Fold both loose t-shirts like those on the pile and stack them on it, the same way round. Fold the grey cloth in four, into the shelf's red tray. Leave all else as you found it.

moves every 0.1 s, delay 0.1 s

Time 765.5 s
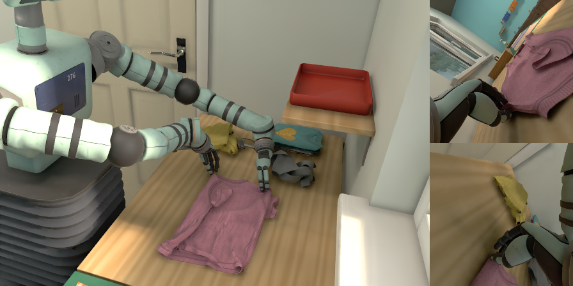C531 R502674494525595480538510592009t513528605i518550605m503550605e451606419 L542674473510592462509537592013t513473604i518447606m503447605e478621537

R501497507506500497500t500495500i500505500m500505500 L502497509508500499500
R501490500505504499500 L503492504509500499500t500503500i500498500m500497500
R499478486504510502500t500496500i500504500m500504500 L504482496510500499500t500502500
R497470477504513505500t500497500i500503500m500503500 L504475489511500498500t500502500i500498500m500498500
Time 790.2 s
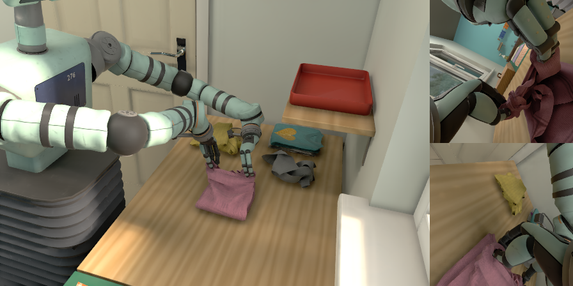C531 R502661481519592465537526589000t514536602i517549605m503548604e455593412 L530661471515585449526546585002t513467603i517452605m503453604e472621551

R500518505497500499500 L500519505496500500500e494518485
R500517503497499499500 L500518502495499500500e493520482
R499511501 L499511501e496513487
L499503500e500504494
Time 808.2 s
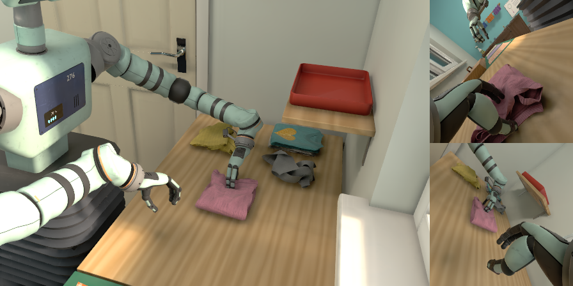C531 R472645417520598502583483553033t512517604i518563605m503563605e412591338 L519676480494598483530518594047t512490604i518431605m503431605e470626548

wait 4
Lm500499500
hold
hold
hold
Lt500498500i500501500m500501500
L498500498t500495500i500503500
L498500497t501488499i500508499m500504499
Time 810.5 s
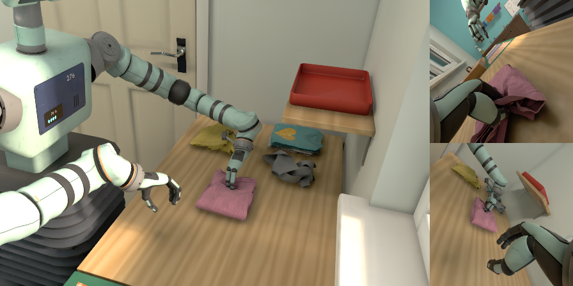C531 R472645417520598502583483553033t512517604i518563605m503563605e412591338 L518676477495598483530518594002t514464601i517451603m504448603e471627546

L498500497t501492498i499508498m500503500
L498500498t501491497m500503500
L498500498i499509497m500503499
Lt501490496i500510497m500504499
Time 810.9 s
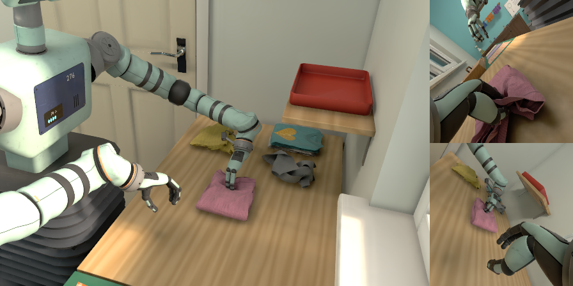C531 R472645417520598502583483553033t512517604i518563605m503563605e412591338 L517676476495598483530517594001t514464602i517451604m504451604e471627546

L499500499
hold
Lt501489495i499510496m500504499
Lt501488495
hold
Li500511496
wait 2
L499496499
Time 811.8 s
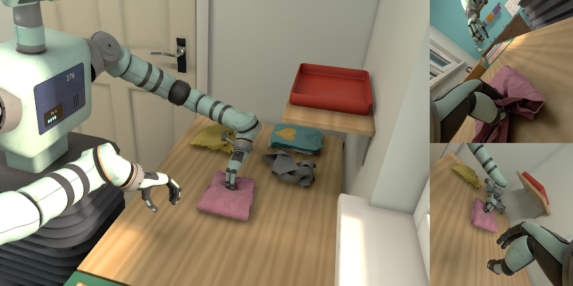C531 R472645417520598502583483553033t512517604i518563605m503563605e412591338 L517676476495598483530518594000t514465602i517452605m504452604e471627546

L498491499501500500500
L498489499501500499500
L498487499501500499500m500503499
L498482498502500499500m500503499e506489503
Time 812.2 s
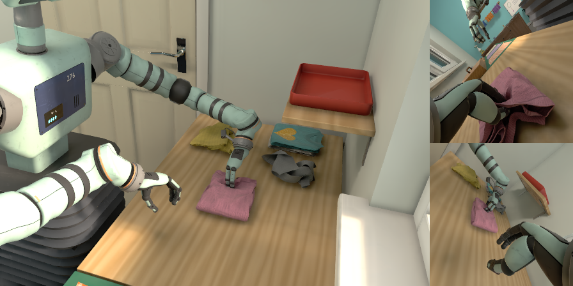C531 R472645417519598502583483553033t512517604i518563605m503563605e412591338 L517673475495599484530516594000t514464602i517452605m504453604e471626547

L498478496503500499500
L498476495
L497477495502500500500
L497476496503500499500
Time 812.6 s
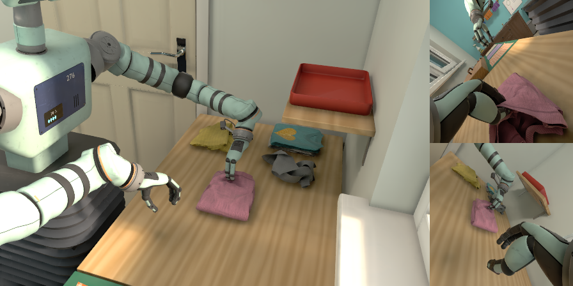C531 R472645417519598502583483553033t512517604i518563605m503563605e412591338 L516664473497599488530513594000t514464602i517452605m504453604e474621548

L498476496503500499500
L499474496502500499500t501487495
L499473498502500499500
L498473498502500500500
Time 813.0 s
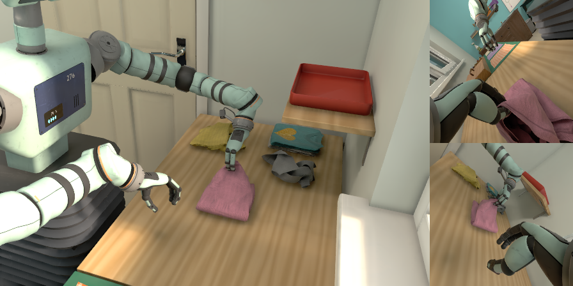C531 R472645417519598502583483553033t512517604i518563605m503563605e412591338 L516653472498600492530508595000t514464602i517452605m503453604e476615549

L499473498502500500500i499512496m500504499
L499473498502500499500
L499473498502500499500
L501475501501498500500t501486494i500513495
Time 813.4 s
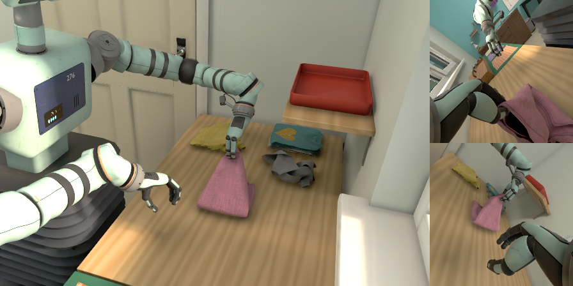C531 R472645417519598502583483553033t512517604i518563605m503563605e412591338 L516642471499600496530504595000t514465603i517452605m503454604e479608550

L502478504500495500500
L503479505500494500500m501504498
L503479505500495500500t501485494
L503479505500495500500
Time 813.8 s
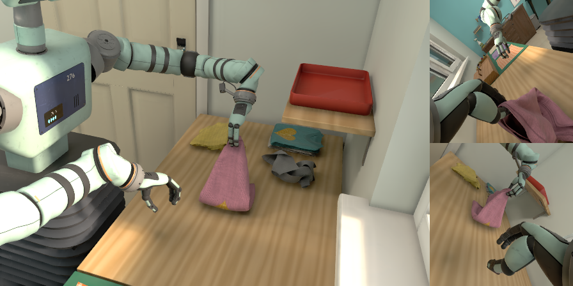C531 R472645417520598502583483553033t512517604i518563605m503563605e412591338 L518632473500600496524504597000t514465603i518452605m504454604e481603551

L502479504500494500500m500504498
L502479505500494500500
L502481505500495500500
L501488503500497500500
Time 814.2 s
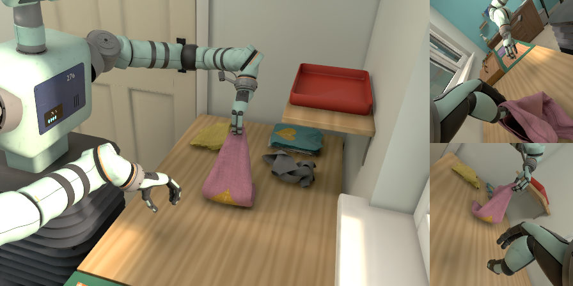C531 R472645417520598502583483553033t512517604i518563605m503563605e412591338 L519624475500600496515504599000t514464603i518452605m504454604e481597554

L500495501
hold
hold
hold
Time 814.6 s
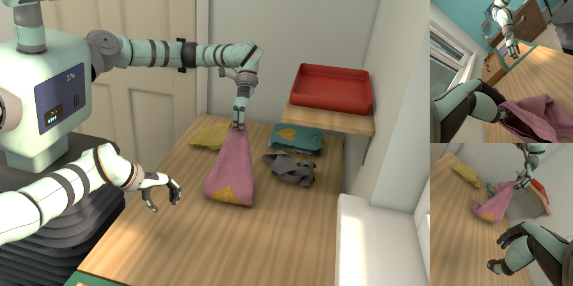C531 R472645417519598502583483553033t512517604i518563605m503563605e412591338 L520622475500600496513504599000t514464603i518452605m504454604e481596554

hold
L499499500
hold
hold
hold
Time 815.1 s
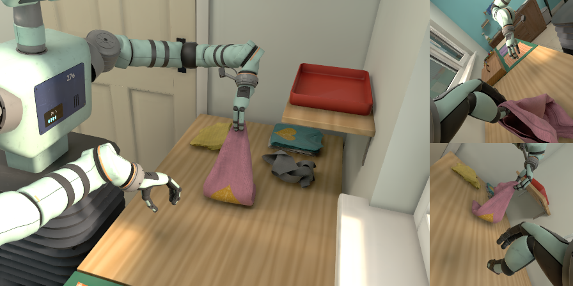C531 R472645417519598502583483553033t512517604i518563605m503563605e412591338 L520622475500600496513504599000t514464603i518452605m504454604e481596554

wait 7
R497498496501499500500 L494500488500501499500
R494497492 L490500476500503498500
R493496489500498500500 L488500472500504498500
R494497489500497500500 L488500472499504498500
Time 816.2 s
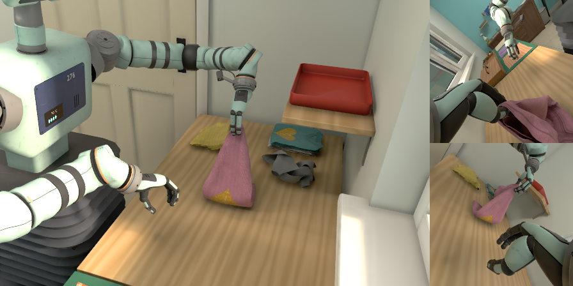C531 R471644415519598502582482554033t512517604i518563605m503563605e410590337 L517623468501600496516503599000t514464603i518452605m504454604e482597551

R494497490500498500500 L488500472499504498500
R493497491500498500500 L489500473499503497500
R493498490500498500500 L490503475499502498500
R493498488500498500500 L490507477498502499500
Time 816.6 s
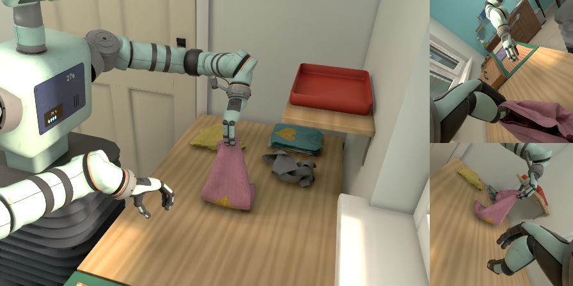C531 R468643410519598503580482557033t512517604i518563605m503563605e404586334 L513624456505600495522503598000t514464603i518452605m504454604e485598543

R492498488499497500500 L490508477497502499500
R492499488 L490508478
R492499488500498500500 L490508478498501499500
R492499488500498500500 L490508477497502499500
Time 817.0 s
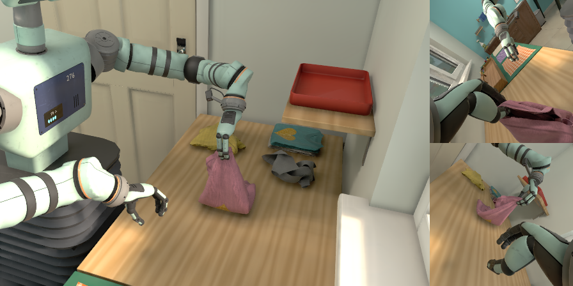C531 R465643404519598503578483560033t512517604i518563605m503563605e398582332 L509628445505600493524506597000t514464603i518452606m504454604e486602536

R492499488500498500500 L490508478498502499500
R492499489500498500500 L490509478498502499500
R493499490500498500500 L491512479497501500500
R493500491500498500500 L491515481497501500500
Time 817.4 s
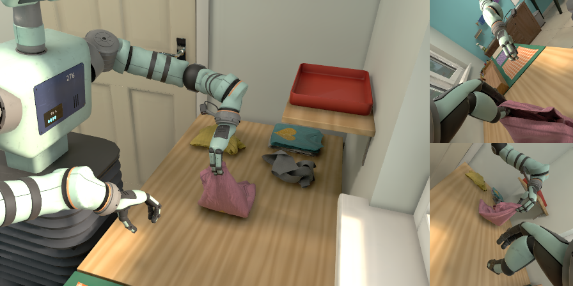C531 R462644399519598504576482562033t512517604i518563605m503563605e391578331 L505633434506599489527509596000t514464603i518452606m504454604e487606528

R493500492500498500500 L491516482497501500500
R493500492500498501500 L491516481497501500500
R493500491500498501500 L491516480497501500500
R494500491 L491517481497501500500
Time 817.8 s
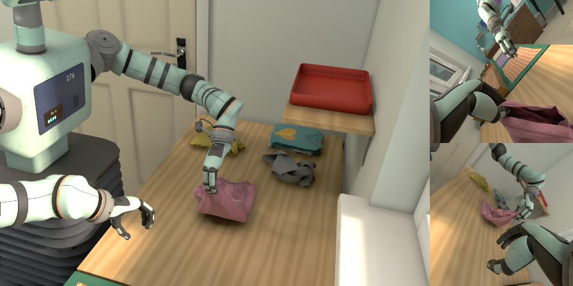C531 R460644394519598505574483565033t512517604i518563605m503563605e386575331 L502641425505599485529513595000t514464603i518452606m504454604e485612522

R493500492500499500500 L491517481496501500500
R493500492499498500500 L491516481496501500500
R495500494 L492516484
R496500496500499500500 L494518488498500499500
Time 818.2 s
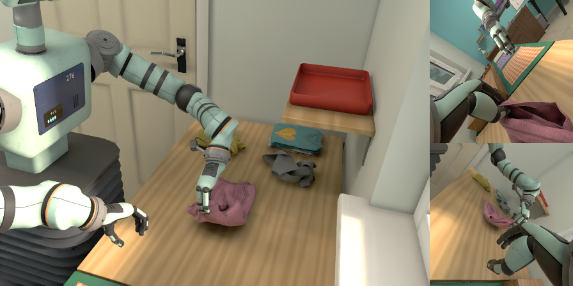C531 R457645390519598505573483567033t512517604i518563605m503563605e382572331 L498649416505598480530517594000t514464603i518452606m504454604e482618514

R496500496500499500500 L495518489
R497500497500499500500 L495517489
R497500497500499500500 L494517488499500500500
R496500497500499500500 L494518488498499500500
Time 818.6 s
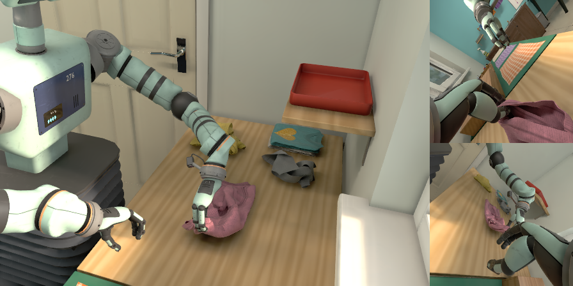C531 R456645388519598506572483567033t512517604i518563605m503563605e381570331 L496658410505598479530519594000t514464603i518451606m504454604e479623509

R496500497500499500500 L494518489498499499500
R496499497 L494516489498500499500
R498499499500499500500 L496514492
R499499501 L497511496
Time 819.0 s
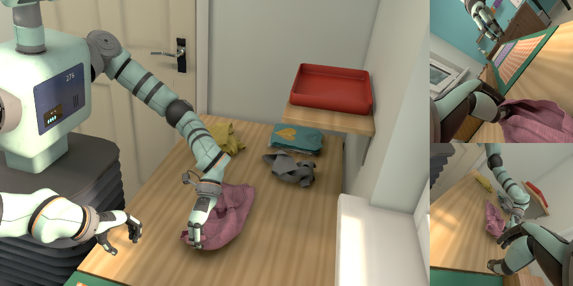C531 R454646385519598506571482568033t512517604i518563605m503563605e379569332 L494666404505597477530521593000t514464603i518451606m504454604e475627504

L498509497
L498509497
L498509497
L498508498
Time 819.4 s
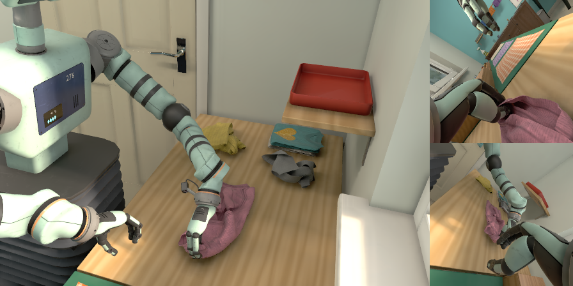C531 R454646385518598506570482569033t512517604i518563605m503563605e379569332 L493671402506597477530521593000t514464603i518451606m504454604e472629501

L498504499
hold
hold
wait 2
R499499503 L500498502
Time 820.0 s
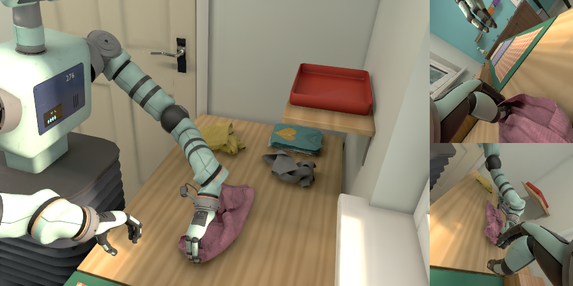C531 R454646385518598506570482569033t512517604i518563605m503563605e379569332 L493673402506597477530521593000t514464603i518451606m504454604e471630500

L501498502
R500499503
hold
hold
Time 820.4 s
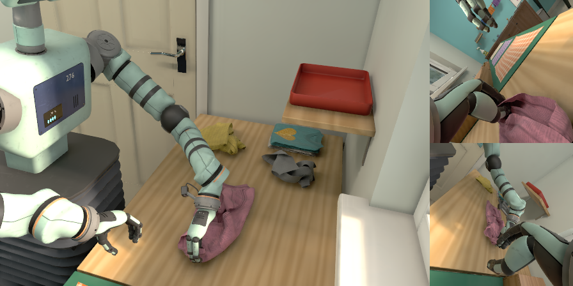C531 R455646386518598506570482569033t512517604i518563605m503563605e379569332 L493673402506597477530521593000t514464603i518451606m504454604e471630500

hold
L498499500t500487494i499512495
L498500499t499495498i500507497m500501499
L498500498t499506501i500499500m500495501
L498499497t498507501i500498500m500496501
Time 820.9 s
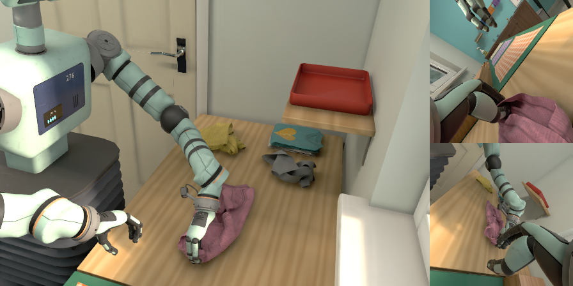C531 R455646386518598506570482569033t512517604i518563605m503563605e379569332 L493674401506597477530521593000t514464603i518452605m504454604e471630499

L497499495499500501500t498512501i500494500m500492501
L496500493498500501500t499507501i500497500m500497500
L496499492498500500500t500506500i500496500m500496500
L497499492498500500500t500502500
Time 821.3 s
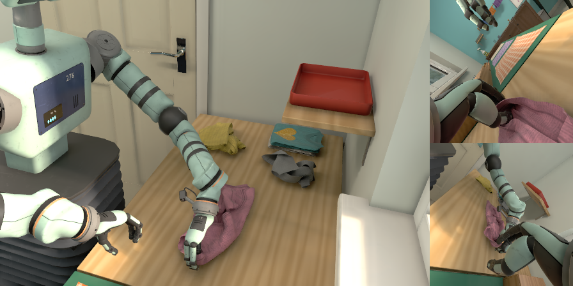C531 R455646386518598506570482569033t512517604i518563605m503563605e379569332 L492675398505597475530523593014t512475604i518448605m504447605e470630497

L497499492497500501500t500502500i500497500m500497500
L497498493t500502500i500497500
L497491493t500503500i500497500m500497500
L499485495
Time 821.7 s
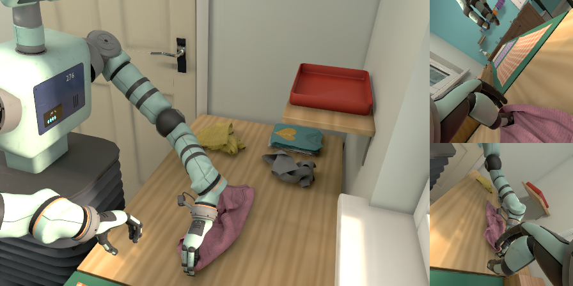C531 R455646386518598506570482569033t512517604i518563605m503563605e379569332 L491674394504596472529525592020t512477604i518444605m504445605e469630493

L499482495499500500500t500503500i500497500m500496500
L501479497
L506473509502498499500t500502500i500497500
L511468520504497499500t500502500
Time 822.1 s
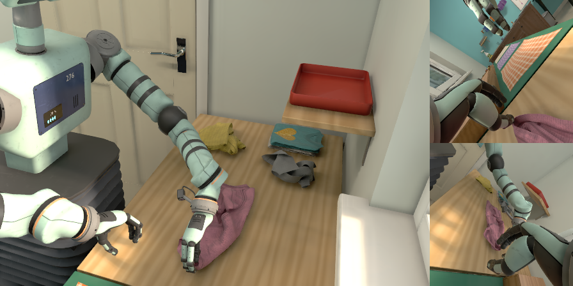C531 R455646386518598506570482569033t512517604i518563605m503563605e379569332 L492666392504596472529525592026t512480604i518441605m504441605e471627492

L513466525505496499500m500499500
L514465525505496499500
L514465525505497499500
L513468523505497499500
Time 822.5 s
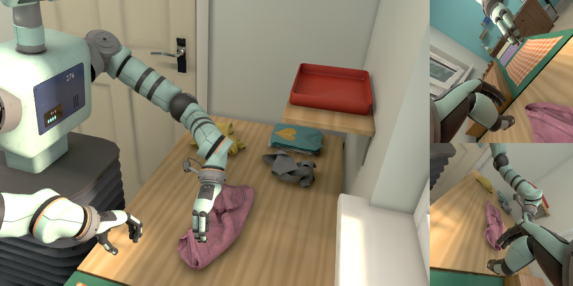C531 R455646386518598506570482569033t512517604i518563605m503563605e379569332 L498651403507598480524518595029t512481604i518440605m504440605e478620501

L508479514503498499500
hold
hold
hold
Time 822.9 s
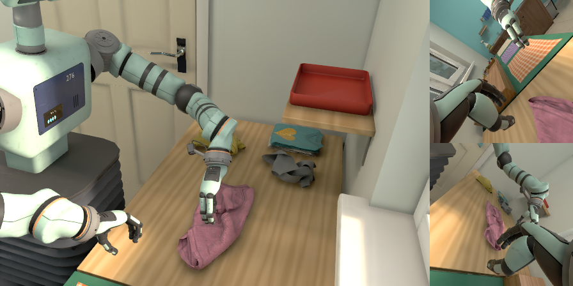C531 R455646386518598506570482569033t512517604i518563605m503563605e379569332 L501644408509598484522514597029t512481604i518440605m504440605e482615506

hold
L496503506499493501500
L492508511499486502500t501501500i500499500m500499500
R499498502 L491510514498485502500
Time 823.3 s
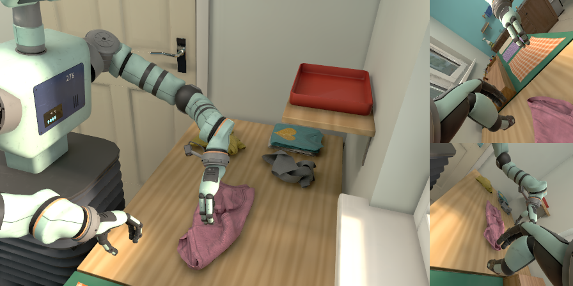C531 R455646386518598506570482569033t512517604i518563605m503563605e379569332 L500646409509598484514515598029t512481604i518440605m504440605e482616507

L491510513498485502500
L492510512498485502500t500501500
L492510512498484502500m500499500
L492510512498484502500
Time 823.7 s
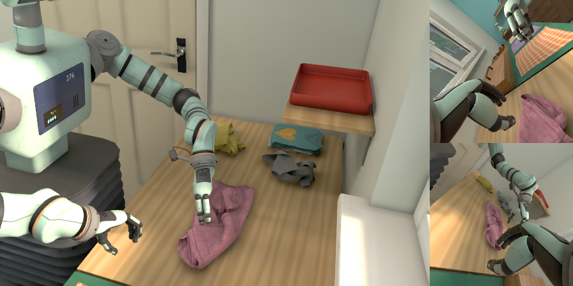C531 R455646386518598506570482569033t512517604i518563605m503563605e379569332 L496651414510598483490518598031t513482604i518439605m504439605e480622515

L491509512498485502500t500501500i500499500
L491509512499485502500
L492510512499484502500
L492510512498484502500
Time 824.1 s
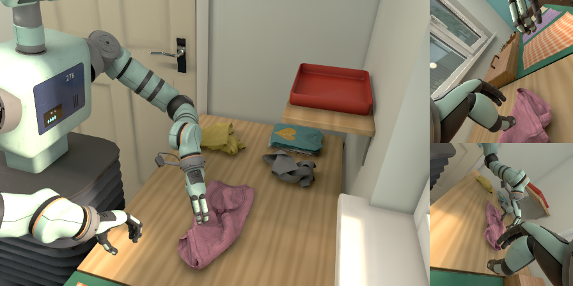C531 R455646386518598506570482569033t512517604i518563605m503563605e379569332 L493656419511598483466520592032t513483604i518438605m503438605e474630520

L491510512498485501500t500501500
L491510512499485501500
L492510512499486502500
L495511508499491501500
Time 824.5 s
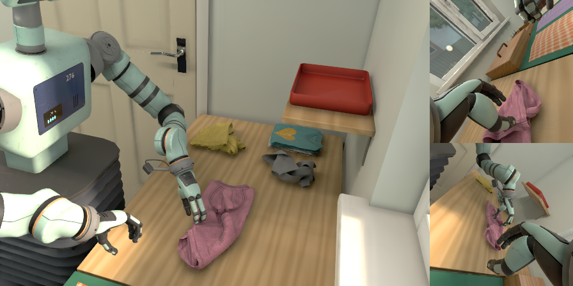C531 R455646386518598506570482569033t512517604i518563605m503563605e379569332 L489661424513598483445521581033t513484604i518438605m503438605e466639522

L498513503
L500515501500500500500
L500515501
L499515501
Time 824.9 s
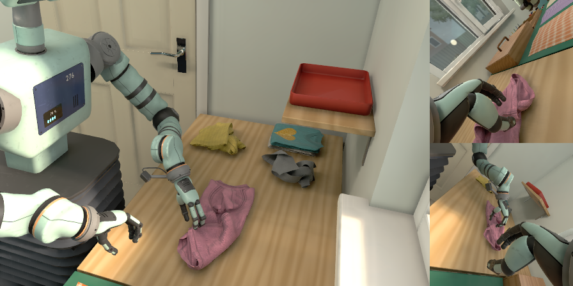C531 R455646386518598506570482569033t512517604i518563605m503563605e379569332 L489668425513598483441521578033t513484604i518438605m503438605e461643523

L499513501
L499507501
hold
hold
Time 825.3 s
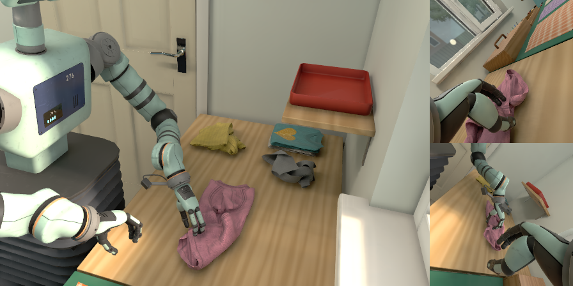C531 R455646386518598506570482569033t512517604i518563605m503563605e379569332 L489673425513598484441521578033t513484604i518438605m503438605e459645524

hold
L500499500t500499500i500502500m500501500
L501499500t500493499i500505499m500502499
Lt500495500i500504500m500504500
L500498500t500495500i500503500m500502500
L500499500t500501500
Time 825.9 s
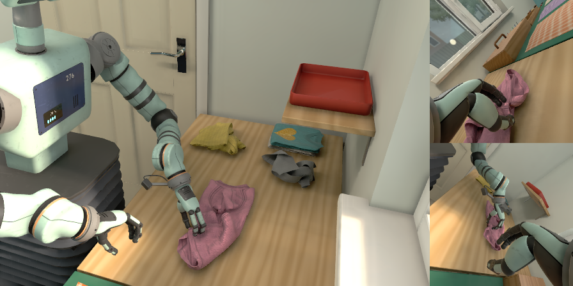C531 R455646386518598506570482569033t512517604i518563605m503563605e379569332 L489673425513598484441521578026t513480604i518441605m504440605e460645524

L500499500t500497500i500505500m500505500
L500499500
L501499500i500505500
Lt500497500i500504500m500505500
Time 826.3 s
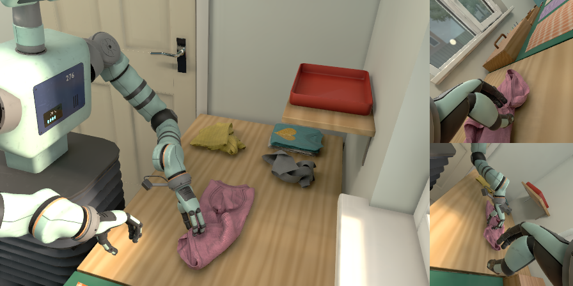C531 R455646386518598506570482569033t512517604i518563605m503563605e379569332 L489673425513598483441521578020t513478604i518445605m504444605e460644523

L500499500t500497500i500505500m500505500
L500499500i500505500m500505500
L500499500t500497500i500506500m500505500
L500499500t500497500i500506500m500505500
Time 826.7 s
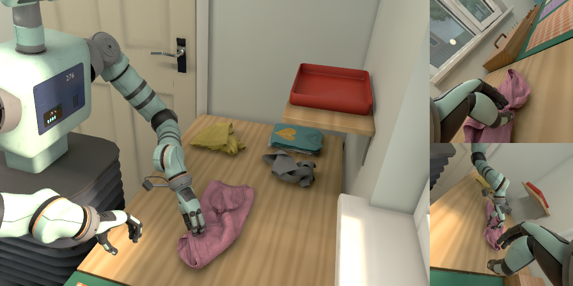C531 R455646386518598506570482569033t512517604i518563605m503563605e379569332 L490673424513598484441521578012t513475604i518450606m504449605e460644523

L500499500t500496500i500506500m500505500
Lt500496500i500507499m500505500
L500498501t500496500i500507498m500505500
Lt500495500i500506498m500505500
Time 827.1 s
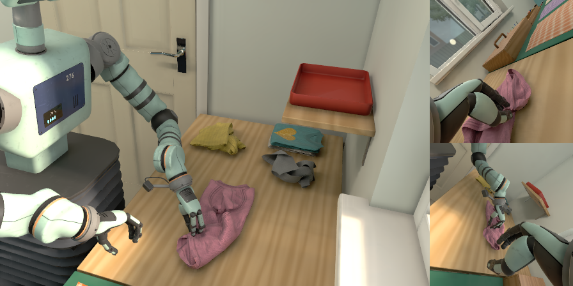C531 R455646386518598506570482569033t512517604i518563605m503563605e379569332 L490674424513598484441521578004t513472604i518456606m504455605e460644522

L500497501t500494500m500506500
L500491499t500496499i499502499m500504499
L501485496499500499500t501488496i498507497m500505497
L502482495498500499500t502479492i498513494m501507495
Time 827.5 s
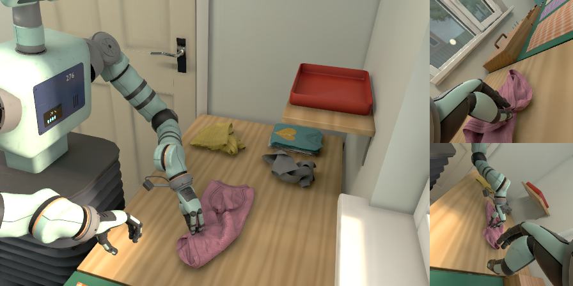C531 R455646386518598506570482569033t512517604i518563605m503563605e379569332 L490672423513598483441521578000t513471606i519458605m503459607e461644522

L502482496498500499500t503475489i498517492m501508495
L501482496
L501482496499500499500t503475490
L501488498
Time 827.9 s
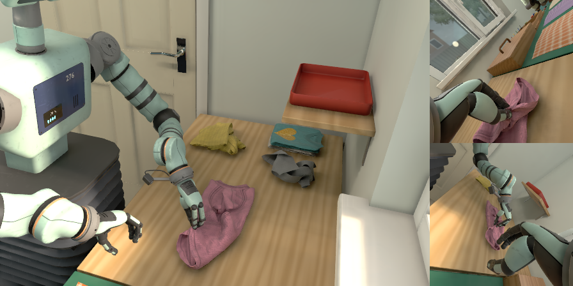C531 R455646386518598506570482569033t512517604i518563605m503563605e379569332 L491665421514597481441523577000t513471605i517458605m504460605e462642520

hold
hold
hold
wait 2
L501493493500502499500
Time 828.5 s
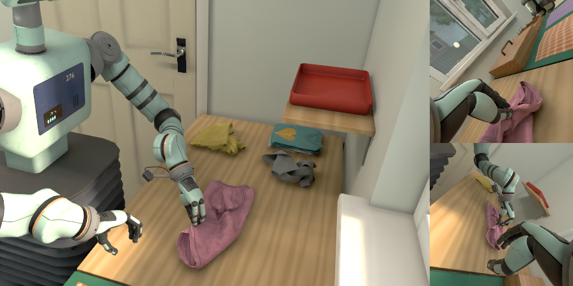C531 R455646386518598506570482569033t512517604i518563605m503563605e379569332 L492662420515597481441524577000t513470605i518458605m504460605e463642519

L502487484500504497500
L502486482500504497500
L503486483499504497500
L503485483499505497500
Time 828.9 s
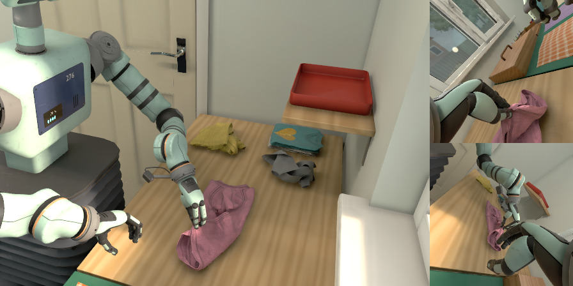C531 R455646386518598506570482569033t512517604i518563605m503563605e379569332 L493657413517597480446526580000t513470605i518458605m504460605e466639513

L503485483499505498500
L504490484499504498500e508488487
L505495486498503497500e506490490
L506497487497503497500
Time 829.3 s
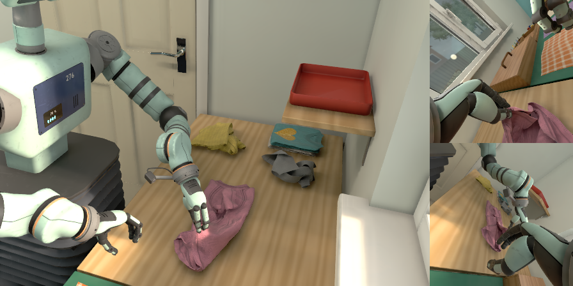C531 R455646386519598506570482569033t512517604i518563605m503563605e379569332 L495653405519596478453529583000t513470605i518458605m504460605e469634507

L505497486497503497500
L505497486497503497500
L506497486497503498500
L506497487497503498500
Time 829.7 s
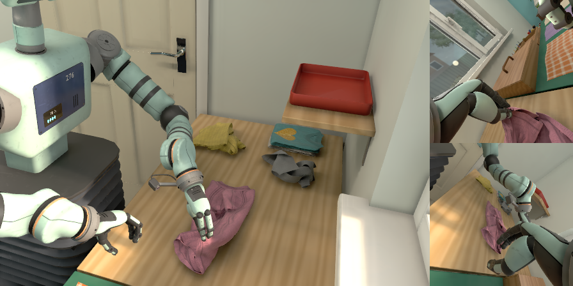C531 R455646386518598506570482569033t512517604i518563605m503563605e379569332 L498653398522594473458534584000t513470605i518458605m504461605e471632503

L505497488497503497500
L503497493
hold
hold
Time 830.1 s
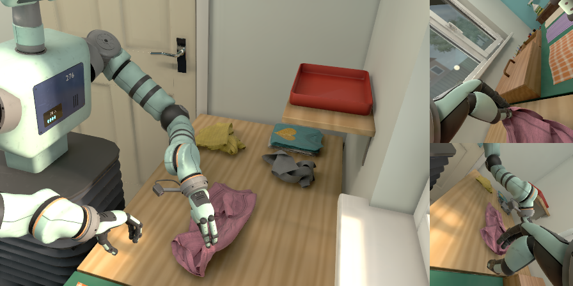C531 R455646386518598506570482569033t512517604i518563605m503563605e379569332 L500652394524592470462537584000t513470605i518458605m504461605e471629500

hold
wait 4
R505505511500505502500 L502500500499500499500
R512510519500511503500 L505501498498500499500
R516511522500514502500 L507502498497500499500
